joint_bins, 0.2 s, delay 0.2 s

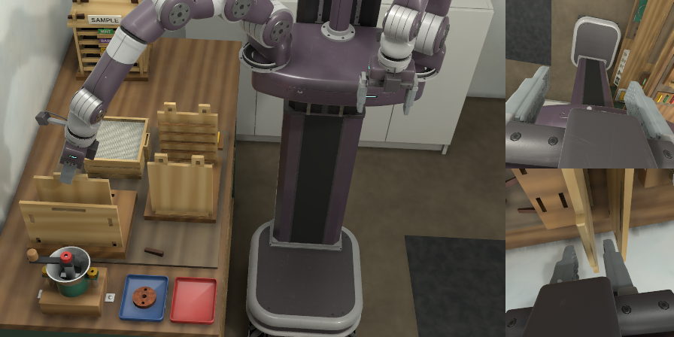R joints 49 47 17 73 -26 30 -119, 379 -635 243, 1 -34 -94, 100 1 0, 34. L joints -25 -7 6 134 0 47 25, 274 85 413, 0 0 -100, 0 -100 0, 94. Torso joints 907. Base. Camera 1491 -186 1457, -69 -1 -72, -5 100 3

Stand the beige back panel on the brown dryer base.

128 130 128 126 128 128 128 91 128 128 128 128 128 128 128 255 128 128 128 128
